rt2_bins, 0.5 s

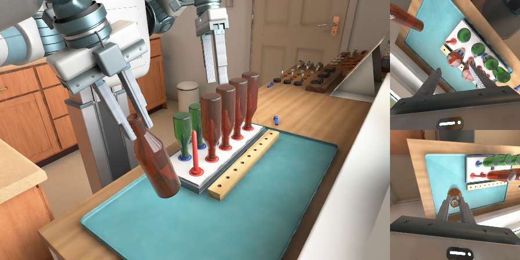R 563 -339 287, 3 30 -95, 21 93 30, 27. L 522 -19 282, 21 -13 -97, -77 59 -24, 89. Base. Camera 909 -606 498, -55 69 -47, 80 60 -5

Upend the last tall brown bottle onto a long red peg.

0 120 157 145 196 118 136 255 129 142 150 65 128 128 79 128 128 128
